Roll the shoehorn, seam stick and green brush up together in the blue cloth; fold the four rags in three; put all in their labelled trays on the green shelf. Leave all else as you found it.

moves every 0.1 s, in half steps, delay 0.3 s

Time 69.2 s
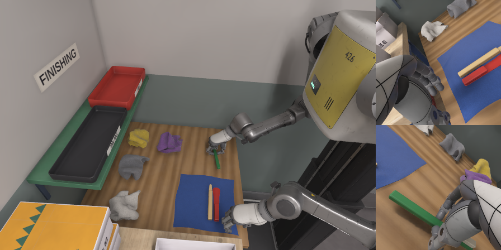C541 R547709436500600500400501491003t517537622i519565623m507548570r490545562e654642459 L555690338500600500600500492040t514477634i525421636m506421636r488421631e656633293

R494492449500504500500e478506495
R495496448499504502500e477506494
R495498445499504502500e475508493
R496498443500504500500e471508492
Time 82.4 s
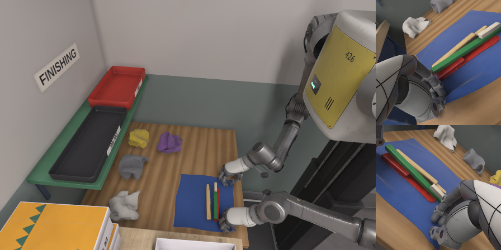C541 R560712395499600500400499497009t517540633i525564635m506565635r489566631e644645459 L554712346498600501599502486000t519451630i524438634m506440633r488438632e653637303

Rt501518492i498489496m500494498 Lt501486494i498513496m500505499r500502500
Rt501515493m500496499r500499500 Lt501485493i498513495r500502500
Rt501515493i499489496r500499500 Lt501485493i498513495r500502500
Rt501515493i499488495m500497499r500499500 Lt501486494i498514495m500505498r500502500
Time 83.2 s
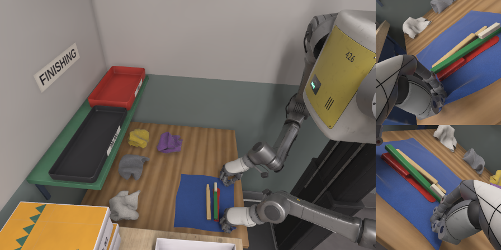C541 R560712395499600500400499497000t519551630i525560634m507558633r489559631e644645459 L554712346498600501599502486000t519447629i524440635m506441634r488443632e653637303

Ri500497501m500496501 Lt501486493m499507497
Rt500503500i500496500m500495500 Lt501486493i497515494
Rt501504500i500494499m500495500 Lt501486493
Rt501505499m500498499 Lt501486493
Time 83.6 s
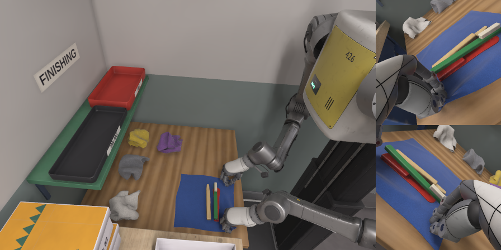C541 R560712395499600500400499497000t518546634i525559635m507557635r489553632e644645459 L554712346498600501599502486000t519447630i525440635m507441634r488445632e653637303

Rt502516494i498490496m499495497 Lt501485493
R502504501500502500500t503527488i496484493m499491495 Lt501485493
R502500501t504530486i495483492m499491495 Lt501485493
R502492501t503529486 Lt501485493m500507497r500501500
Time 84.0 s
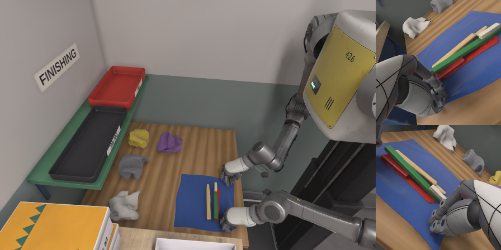C541 R559712395499600500400499497000t518547635i526557636m507554636r489551632e644645459 L554712346498600501599502485000t519447630i526440635m506442634r488445632e653637303

R502490501t502522490i493487494m500496497r500503500 Lt501485493
R503494500500500503500t498497499i494500499m501510502r500512501 Lt501485493
Rt496476502i496514500m501520504r500517500 Lt501485492i496516493
Rt495470502i497511498m501523503r500518500 Lt501485492
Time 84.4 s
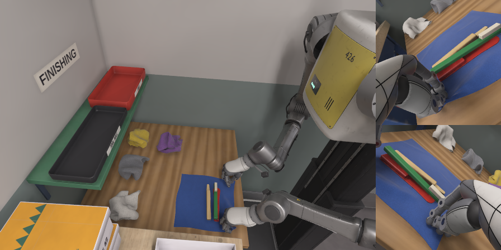C541 R560711395498600500400498498000t520556632i530554635m506548633r489551632e645645459 L554712346498600501599502485000t519447630i526440635m506442635r488445632e653637303

R500498500500500503500t496474503i499513499r500512499 Lt501485492
Ri500508500m500509500r500507500 Lt501485492
Rm499504500r500503500 Lt501485492
R502500501500500503500 Lt501485493m500507497
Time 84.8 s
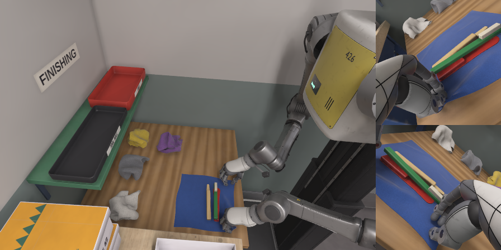C541 R560710395497600500400497498019t516533634i525568635m507568635r489571632e646645459 L554712346498600501599502485000t519447630i525440635m506442635r488446632e654637303

Lt501485493
R502500501500500503500 Lt501485493
R500500500 Lt501485492
R500502500 Lt501484492
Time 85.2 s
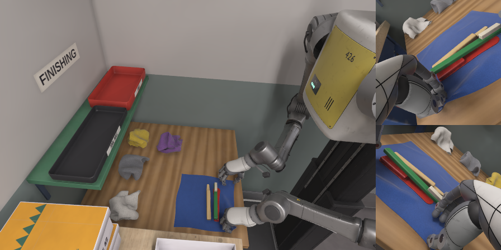C541 R560710395495600500400495498032t515526635i525574635m506574635r489575632e646645459 L554712346498600501599502485000t519447630i525440635m507442635r488446632e653637303

R500504500 Lt501484492
R500504500 Lt501485492
R500506500 Lt501485492
R500508500 Lt501485492
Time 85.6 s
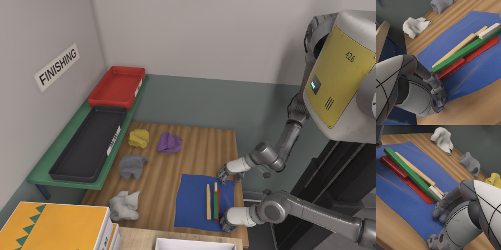C541 R560711395494600500400494498032t515526635i525574635m506574635r489575632e646644459 L554712346498600501599502485000t519447630i525440635m507442635r488446632e653637303

Lt501485492
Rt500501500 Lt501485492
R500508500499500502500 Lt501485492
Lt501485492
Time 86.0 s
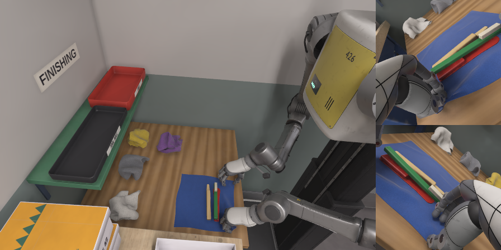C541 R560711395494600500400494498032t515526634i525574635m506574635r489575632e646644458 L554712346498600501599502485000t519447630i525440635m507442635r488446632e653637303

Lt501485492
Rt500502500r500499500 Lt501485493
Rt501504500i500496500m500496500r500496500 Lt501485493
Rt500506499i499498500m500499500r500494500 Lt501485493
Rt501515497i499493499m500497499r500495500 Lt501485492
Rt502525493i499488497m500494498r500496500 Lt501485492
Rt502525492i499487496m500493498 Lt501485492
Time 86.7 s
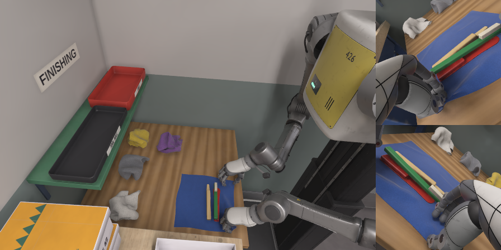C541 R560711395494600500400494497031t515526634i525573635m506573635r489574632e646644459 L554712346498600501599502485000t519447630i525440635m507443635r488446632e653637303

Rt500512496i499493498r500497500 Lt501485492
Rt498497501i500500501m500498500r500496500 Lt501485492
Rt498491503i500502501m500501501 Lt501485492
Rt498491503i501503501r500497500 Lt501485493
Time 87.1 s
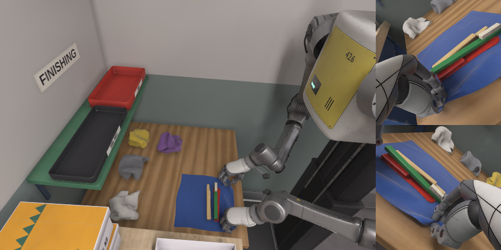C541 R560712395494600500400494498001t519548629i524562633m506567633r489568632e646645458 L554712346498600501599502486000t519447630i525440635m507443635r488446632e654637303

R502500501t499498501i501500500m500499500 Lt501485493
Rt499502500i500498500m500498500 Lt501485492
Rt499503499i499497499 Lt501484492
Rt499502500r500499500 Lt501485492
